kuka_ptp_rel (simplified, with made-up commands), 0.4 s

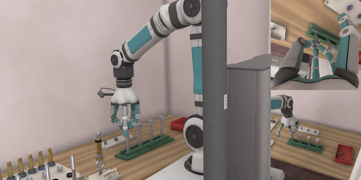R joints 9 -4 124 0 60 113, 439 -58 943, 0 0 -100, -53 -85 0, 15, tips 0 -15 146, 89 -29 145, 9 12 146, -9 13 146, -89 -29 145. Torso joints 538. Camera -417 850 1337, 65 -73 -20, -76 -65 -5

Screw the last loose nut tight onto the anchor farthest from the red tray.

PTP_REL {A1 -0.03, A2 0.11, A3 -0.09, A4 0.02, A5 -0.05, A6 46.08}
GRIP(0.3)
SET_middle({middle_x -0.6, middle_y 1.1, middle_z -0.2})
